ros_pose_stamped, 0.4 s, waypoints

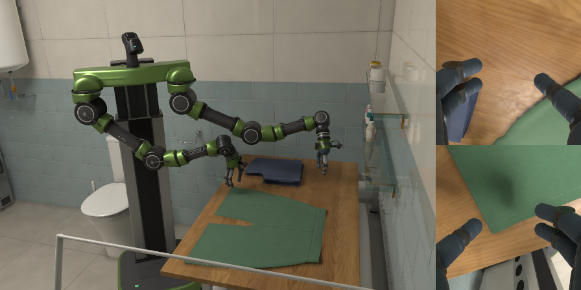R 257 426 56, 0 1 -100, 61 -79 -1, 55, tips 0 -37 145, 12 36 146, -12 36 146. L 405 829 128, 0 0 -100, 95 -30 0, 55, tips 0 37 146, 12 -35 147, -12 -35 147. Base. Camera 1908 -27 909, -91 21 -35, 24 97 -5
right_pose: {position: {x: 0.2571, y: 0.4258, z: 0.0564}, orientation: {x: -0.947, y: -0.321, z: 0.000, w: 0.003}}
right_gripper: {position: 0.0554}
right_thumb: {thumb_x: 0.0000, thumb_y: -0.0368, thumb_z: 0.1455}
right_index: {index_x: 0.0115, index_y: 0.0357, index_z: 0.1461}
right_middle: {middle_x: -0.0115, middle_y: 0.0357, middle_z: 0.1461}
left_pose: {position: {x: 0.4046, y: 0.8288, z: 0.1284}, orientation: {x: -0.806, y: -0.592, z: -0.001, w: 0.001}}
left_gripper: {position: 0.0549}
left_thumb: {thumb_x: 0.0000, thumb_y: 0.0366, thumb_z: 0.1456}
left_index: {index_x: 0.0115, index_y: -0.0354, index_z: 0.1467}
left_middle: {middle_x: -0.0115, middle_y: -0.0354, middle_z: 0.1467}
base: {forward: 0.0000, left: 0.0000, turn_left: 0.000}

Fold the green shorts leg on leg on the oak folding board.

right_pose: {position: {x: 0.2639, y: 0.4277, z: 0.0174}, orientation: {x: -0.947, y: -0.321, z: 0.000, w: 0.003}}
right_gripper: {position: 0.0558}
right_thumb: {thumb_x: 0.0000, thumb_y: -0.0371, thumb_z: 0.1455}
right_index: {index_x: 0.0115, index_y: 0.0361, index_z: 0.1461}
right_middle: {middle_x: -0.0115, middle_y: 0.0361, middle_z: 0.1461}
left_pose: {position: {x: 0.4048, y: 0.8288, z: 0.1279}, orientation: {x: -0.806, y: -0.592, z: -0.001, w: 0.001}}
left_gripper: {position: 0.0555}
left_thumb: {thumb_x: 0.0000, thumb_y: 0.0369, thumb_z: 0.1456}
left_index: {index_x: 0.0115, index_y: -0.0358, index_z: 0.1468}
left_middle: {middle_x: -0.0115, middle_y: -0.0358, middle_z: 0.1468}
base: {forward: 0.0000, left: -0.0001, turn_left: 0.000}
